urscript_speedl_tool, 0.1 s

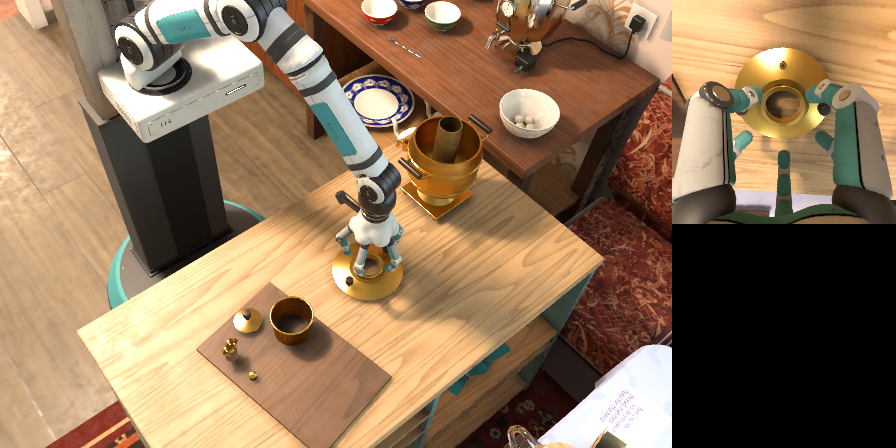R 105 1292 897, 0 100 1, 99 0 -13, 87, tips 0 -52 147, 50 -16 147, 30 42 147, -30 42 147, -49 -16 147. Base. Camera 1373, 2 80 60, 100 -2 0

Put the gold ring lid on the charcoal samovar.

speedl(in_tool([0.002, 0.000, 0.004, 0.00, 0.00, 0.00]), a=5)
rq_move(113)
set_thumb([0.000, 0.000, 0.000])
set_index([0.000, 0.000, 0.000])
set_middle([0.000, 0.000, 0.000])
set_ring([0.000, 0.000, 0.000])
set_little([0.000, 0.000, 0.000])
set_base([0.000, 0.000, 0.00])
